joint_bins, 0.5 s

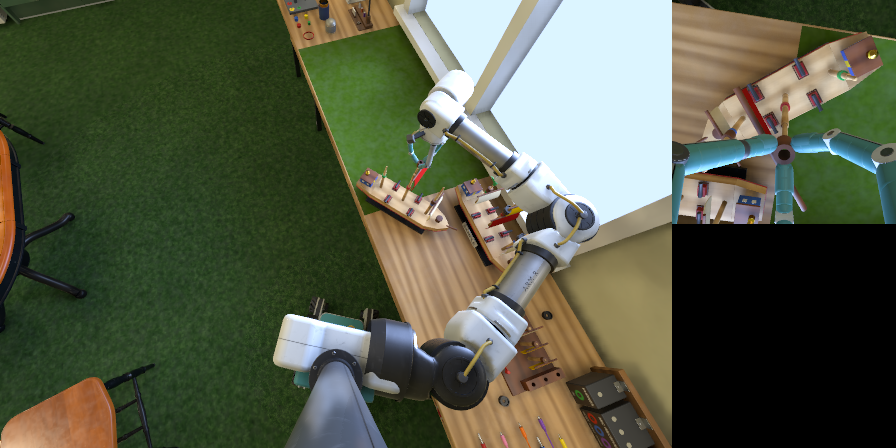R joints 94 36 -85 96 94 -97 52, 613 -147 359, 0 -1 -100, 99 16 0, 15, tips 0 -13 199, 11 7 199, -13 8 199. Torso joints 475. Base. Camera 34 4 1194, 35 8 -93, 21 -98 0

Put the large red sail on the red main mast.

115 130 123 131 116 140 127 1 128 128 128 128 128 128 128 128 128 128 128 128 128
